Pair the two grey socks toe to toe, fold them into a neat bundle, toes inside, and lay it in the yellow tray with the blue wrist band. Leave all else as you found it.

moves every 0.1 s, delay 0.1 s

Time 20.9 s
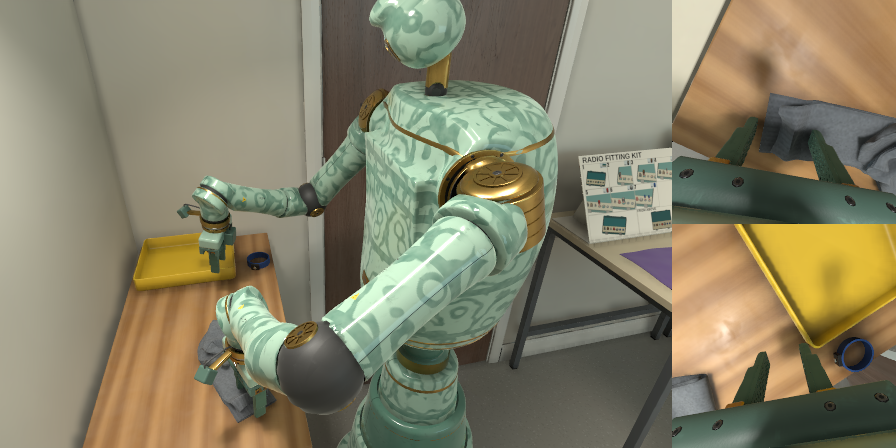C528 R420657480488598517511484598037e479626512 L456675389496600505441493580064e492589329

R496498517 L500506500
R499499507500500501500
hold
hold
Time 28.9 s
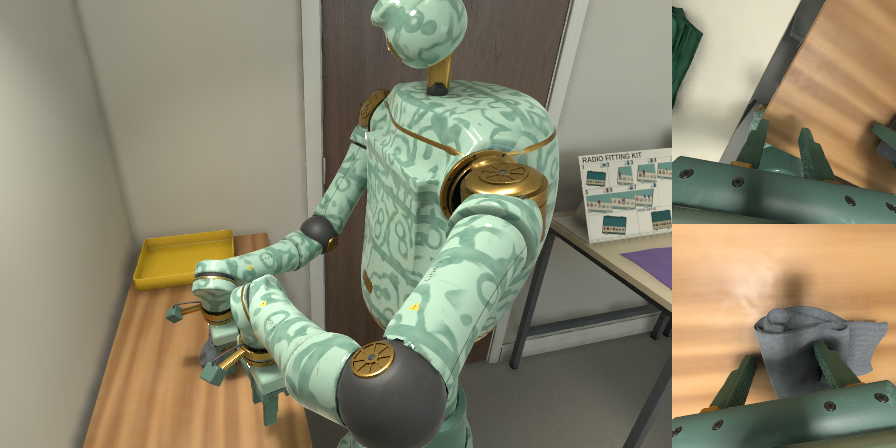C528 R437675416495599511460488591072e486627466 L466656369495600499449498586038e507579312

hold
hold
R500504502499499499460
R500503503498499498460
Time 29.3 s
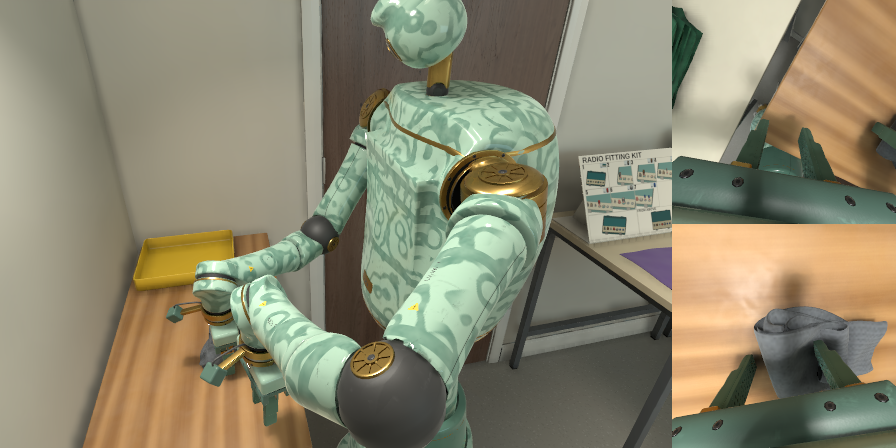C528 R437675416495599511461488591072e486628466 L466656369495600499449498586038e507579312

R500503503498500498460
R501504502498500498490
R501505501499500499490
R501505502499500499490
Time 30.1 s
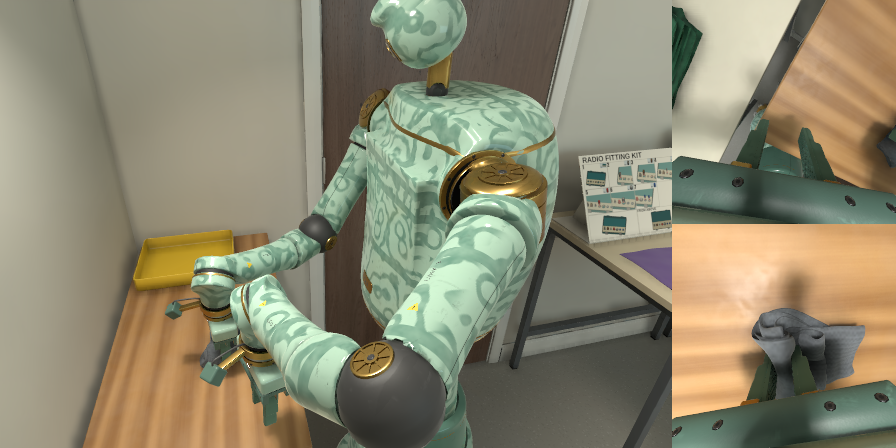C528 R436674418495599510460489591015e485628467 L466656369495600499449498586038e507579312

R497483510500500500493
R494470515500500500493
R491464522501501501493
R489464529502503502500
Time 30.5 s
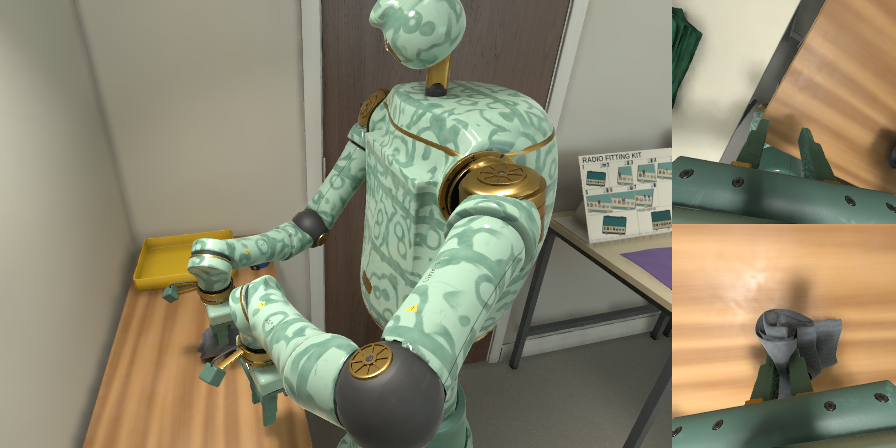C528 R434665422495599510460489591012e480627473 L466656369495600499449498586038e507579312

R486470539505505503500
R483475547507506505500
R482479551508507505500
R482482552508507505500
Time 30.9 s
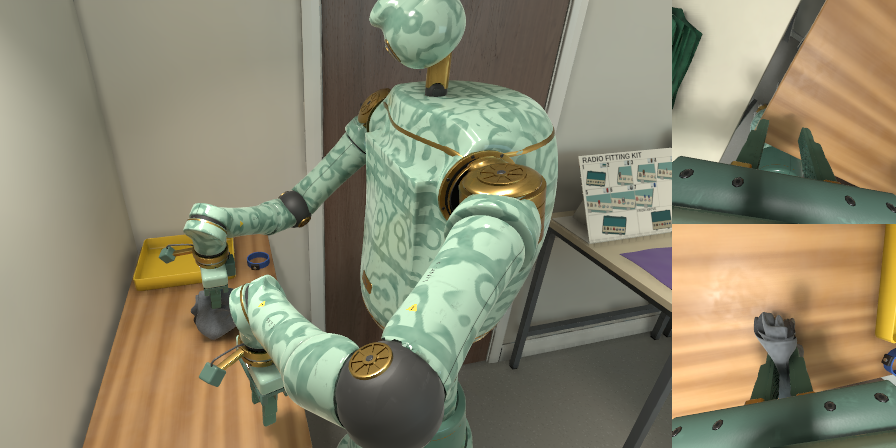C528 R428653439490598517468480593012e470621488 L466656369495600499449498586038e507579312

R482484553508507505500
R481487553507506504500
R481489553507506503500
R481490552506505503500
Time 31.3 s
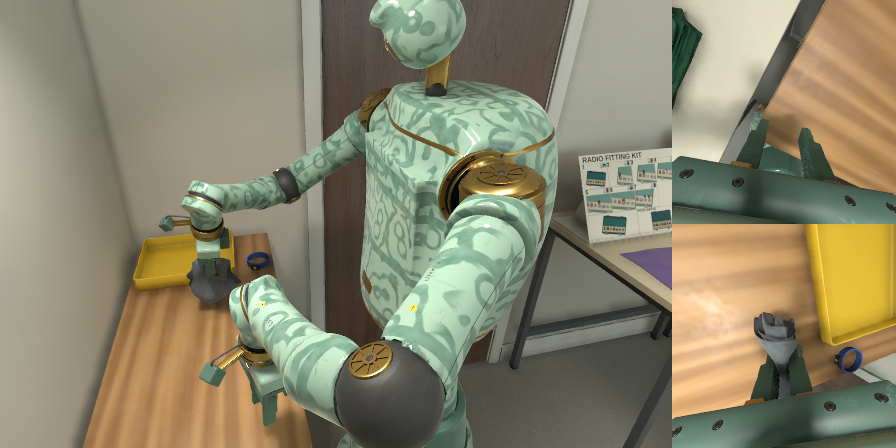C528 R420647462486595528478469593012e463613505 L466656369495600499449498586038e507579312

R481494551504504503500
R482497551503502502500
R481500552e512501526
R481501552
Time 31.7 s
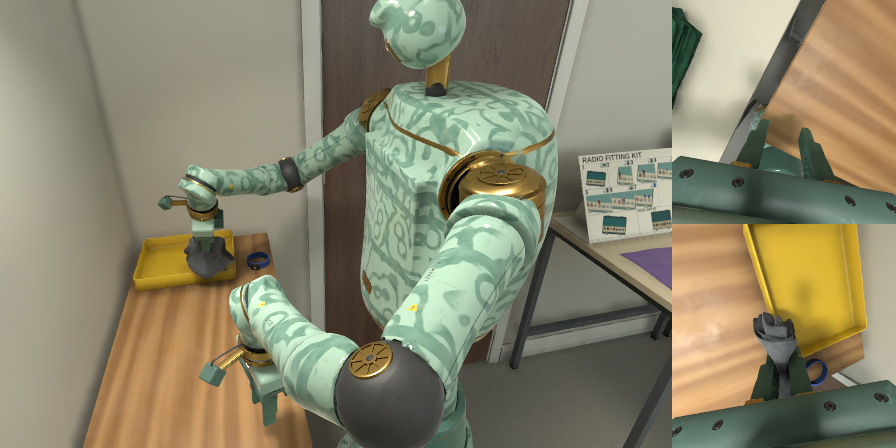C528 R411645486484593534483464592012e466611521 L466656369495600499449498586038e507579312

R481502552
R482502551
R482502550
R482502547501501501500e509506505
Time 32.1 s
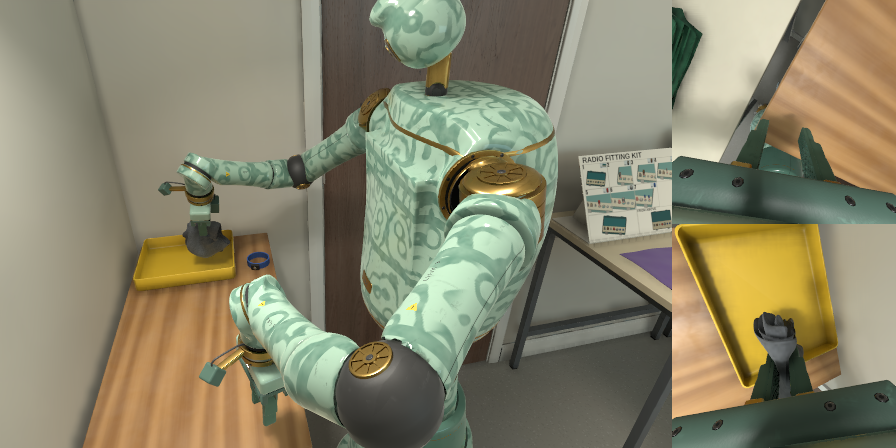C528 R405646505484593534483464592012e471612526 L466656369495600499449498586038e507579312

R486502538e506508499
R492502525e504508496
R496500512e502505497
Re501502498
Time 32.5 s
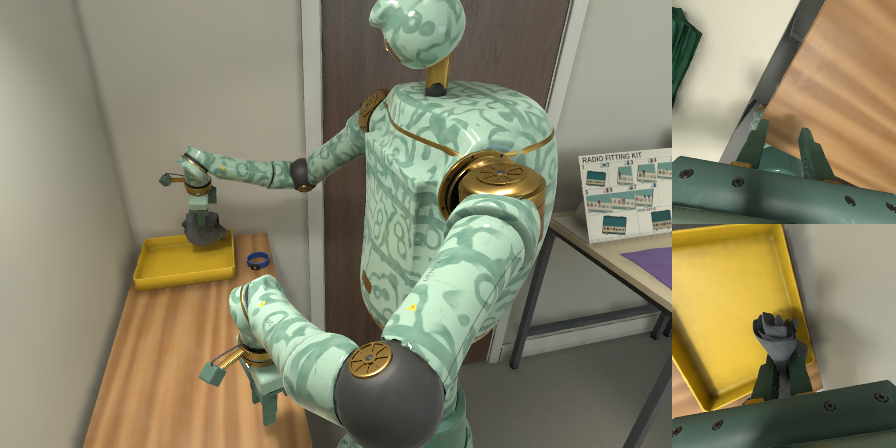C528 R399647520484593534484464592012e473614527 L466656369495600499449498586038e507579312

hold
hold
hold
hold
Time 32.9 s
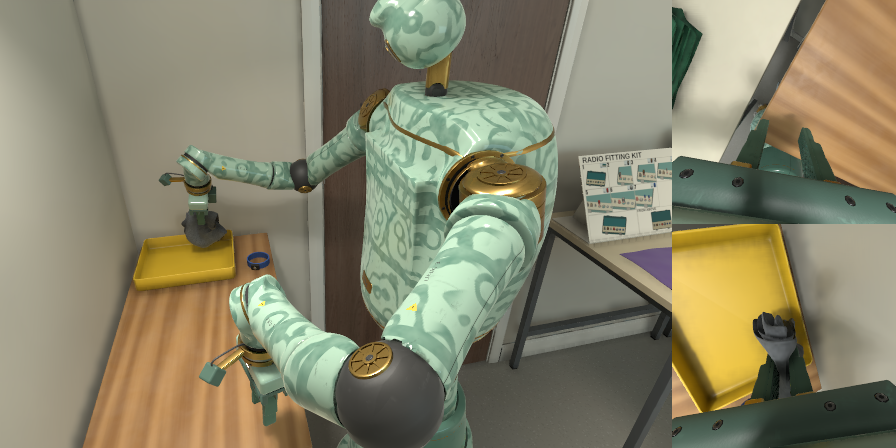C528 R399647520484592534484463592012e473615527 L466656369495600499449498586038e507579312

hold
hold
R500505500502500500500
R500512499504500500500
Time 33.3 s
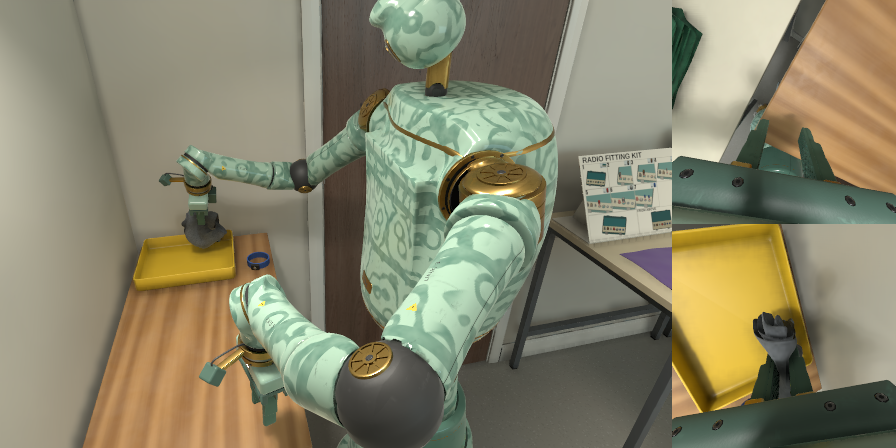C528 R399647520484592535484463591012e473615527 L466656369495600499449498586038e507579312

R501521498506501500500
R501527495507501499500
R501530491508500499500
R502529486508500498500
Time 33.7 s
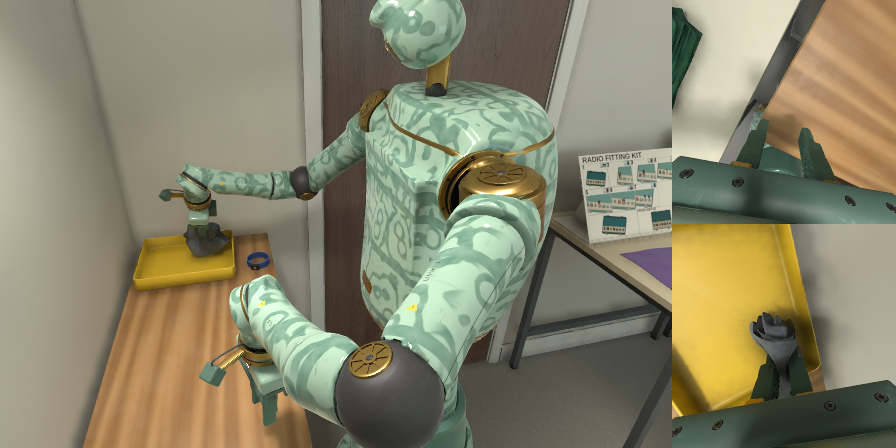C528 R399657518486590542484456588012e474618522 L466656369495600499449498586038e507579312

R502525483507500498500
R502520482505500498500
R502516484504500498500
R502513486502500498500
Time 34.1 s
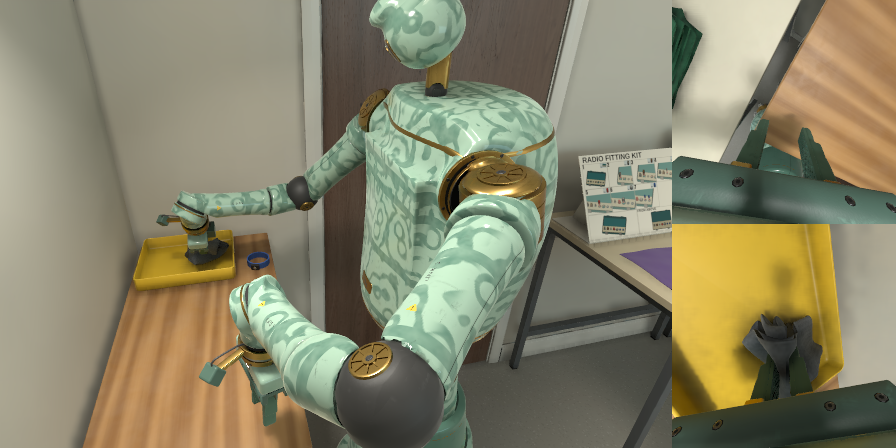C528 R400667511489586550482449584012e473622513 L466656369495600499449498586038e507579312

R501509491501500499500
R501505495
hold
hold
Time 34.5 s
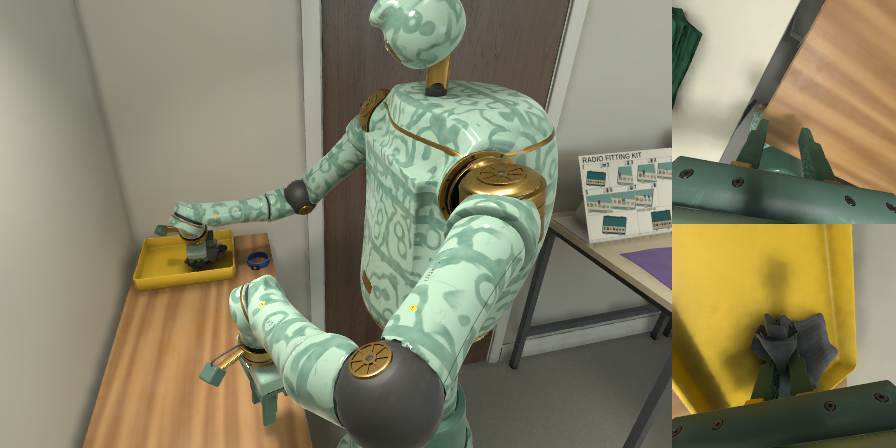C528 R400671508490585552481447583012e472622508 L466656369495600499449498586038e507579312

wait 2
R501498498500500500523
R502496495
R502495492
R503495489
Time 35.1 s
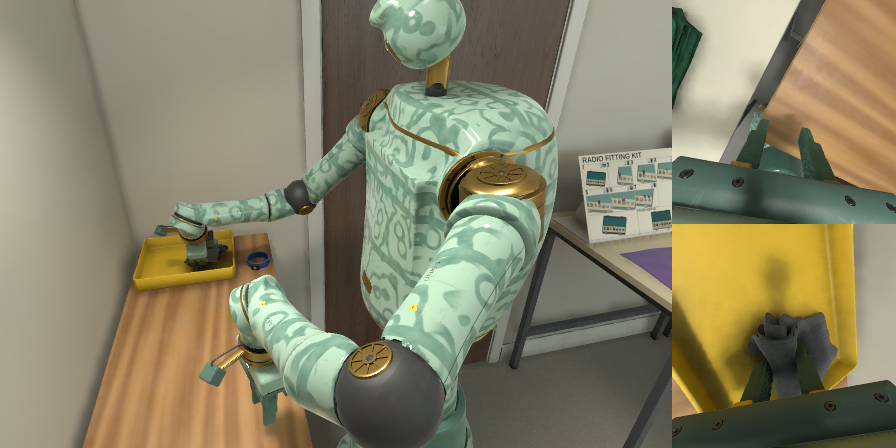C528 R401670507490585552481447583035e472623508 L466656369495600499449498586038e507579312

R504492486e496496500
R504488485
R504479484
R505473484
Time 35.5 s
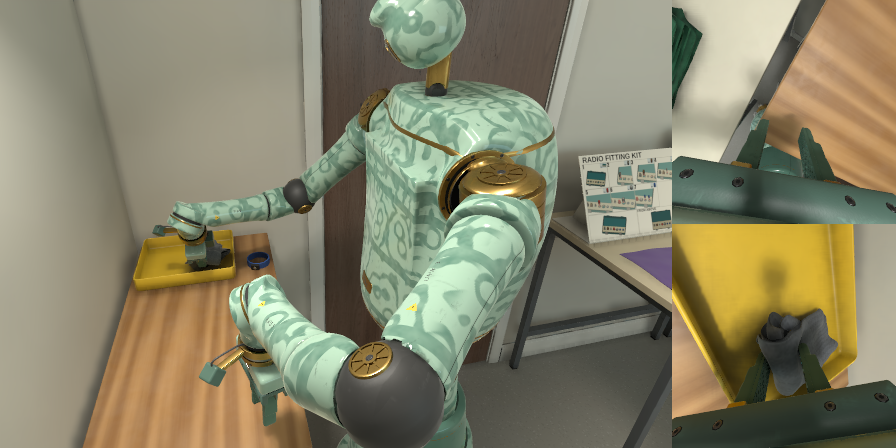C528 R402666501490585552481447583035e471621508 L466656369495600499449498586038e507579312

R508477492498501500500
R513486503495502501500
R522491513490504502500
R530492519486506503500
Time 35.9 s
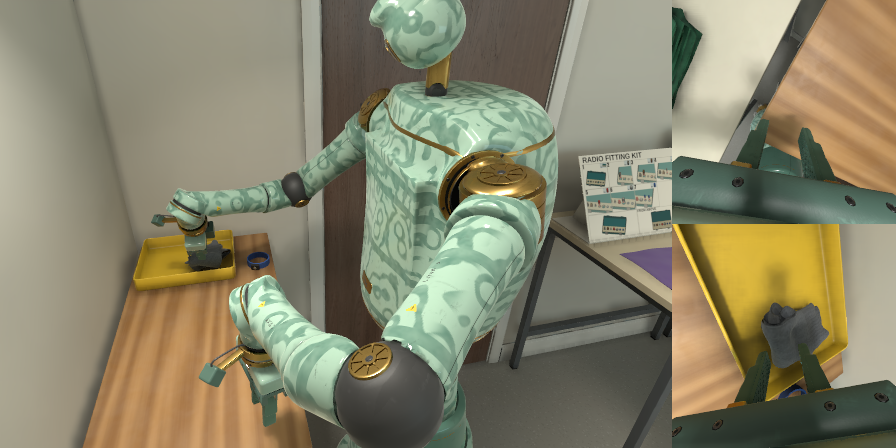C528 R405658498489586549483450585035e470619512 L466656369495600499449498586038e507579312

R536497521483506504500
R539503523482506504500
R539507524483506505500
R539508524483506506500
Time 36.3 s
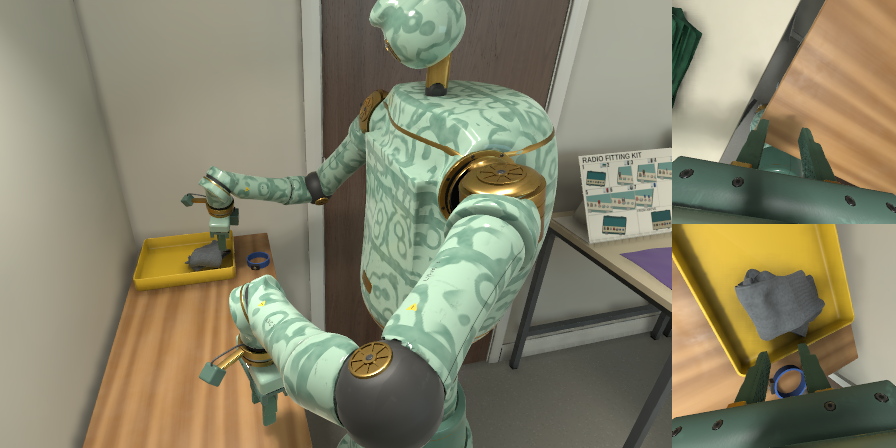C528 R419656505487595529492470595035e486625527 L466656369495600499449498586038e507579312

R538509523484505506500
R535508523486504506500e559522487
R527507519490504505500e544518478
R518506513494503503500e528513478
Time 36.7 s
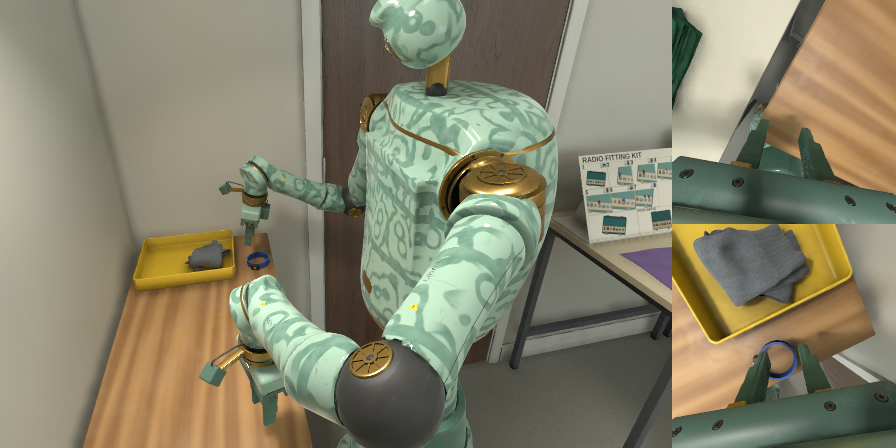C528 R435660514479598506500494600035e511635526 L466656369495600499449498586038e507579312

R509503507497501501500e513506487
Re504502496
hold
hold
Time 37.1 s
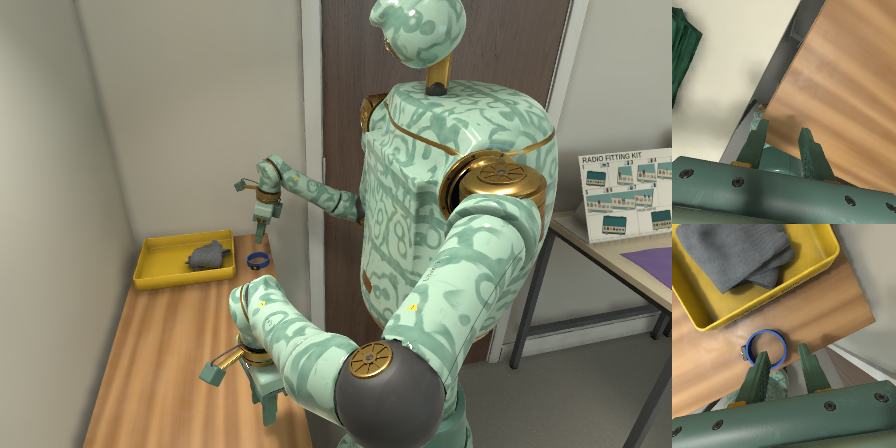C528 R440661518476597500503500600035e519639520 L466656369495600499449498586038e507579312

R500505500500501500497
R499511499
R498517499500500500500e503506480
R498521500e503508472
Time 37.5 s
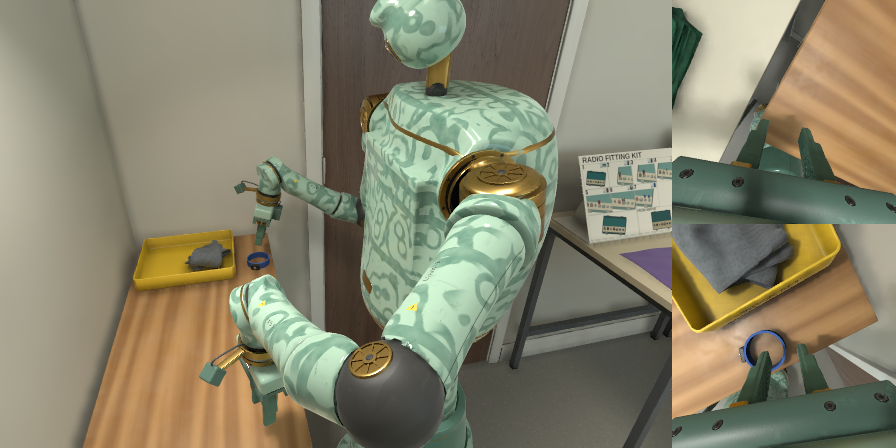C528 R440664518476597500504500600032e519640518 L466656369495600499449498586038e507579312

R499523500e504507473
R500521500
R500515500
R501509500
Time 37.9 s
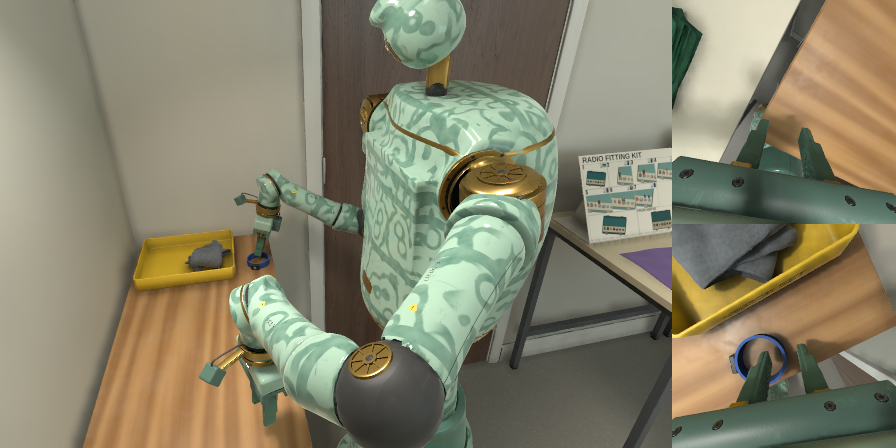C528 R439673518476597500503501600032e520642508 L466656369495600499449498586038e507579312

hold
R500501500
hold
hold
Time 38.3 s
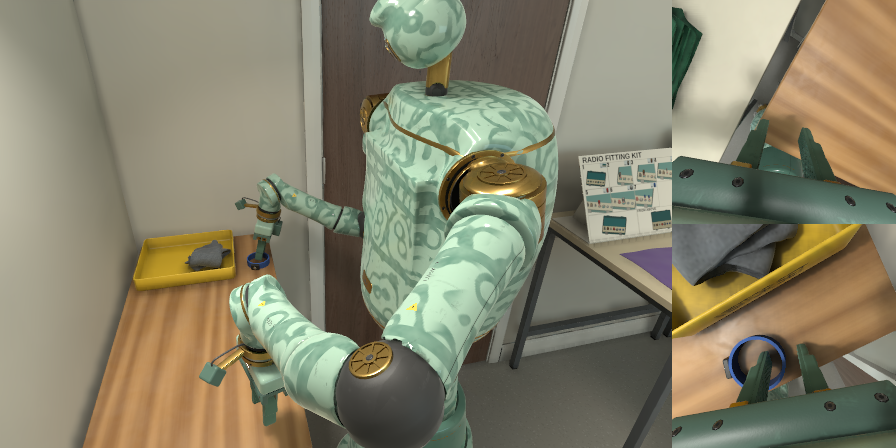C528 R439675518476597500503500600032e521643506 L466656369495600499449498586038e507579312

R500500500500500500468
hold
hold
R501498500
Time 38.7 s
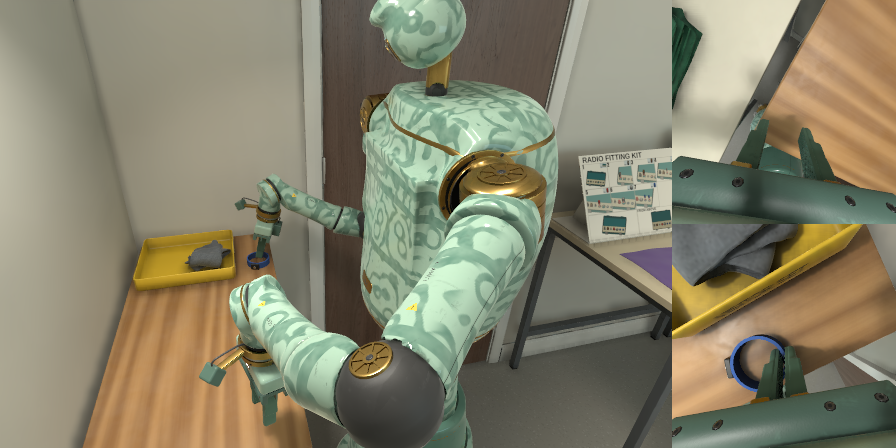C528 R439676518476597500503500600005e521643506 L466656369495600499449498586038e507579312

R501493500
R500486500
R496477499
R491470498
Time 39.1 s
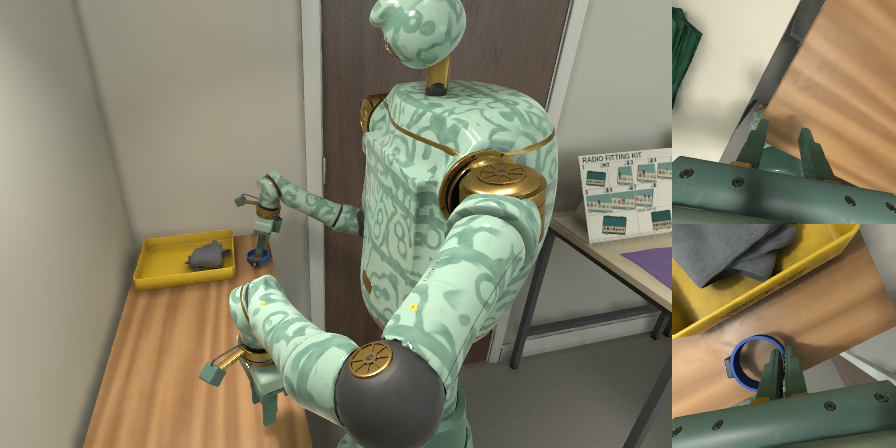C528 R439672517476597501503500600005e520642507 L466656369495600499449498586038e507579312

R481468496
R470471493
R460479491
R455489490
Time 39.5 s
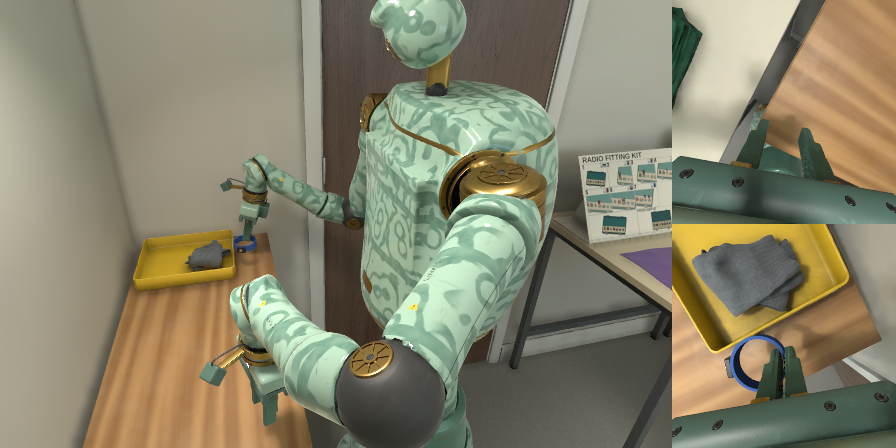C528 R429659515476597501503500600005e509639516 L466656369495600499449498586038e507579312

R452494489
R450496488
R450498488
R450499488
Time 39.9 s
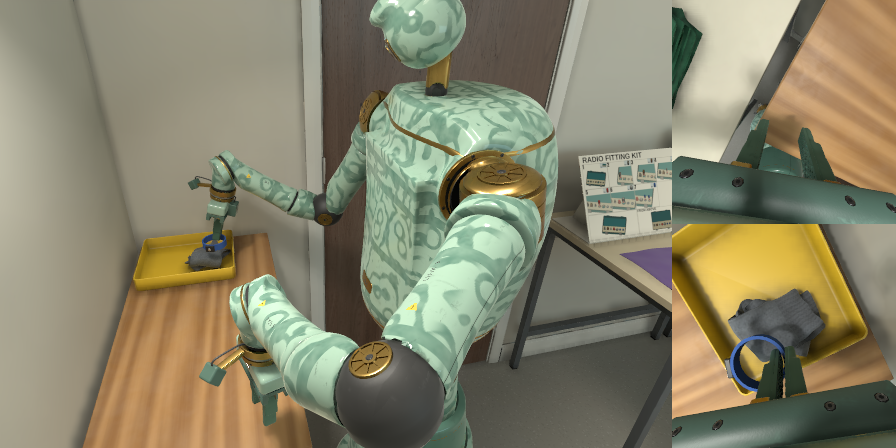C528 R408657511477597500503500600005e490633511 L466656369495600499449498586038e507579312

R451501488e462478476
R452505489e464475477
R455513490e468474477
R460521490e471472480
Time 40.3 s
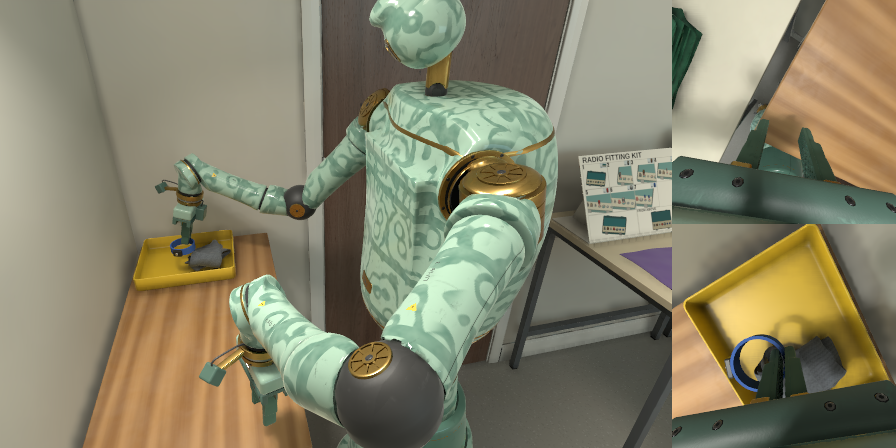C528 R387658507477597501503500600005e472623502 L466656369495600499449498586038e507579312

R471526492e480477484
R482528494e486483486
R492526496e493491490
R498521497e498497496
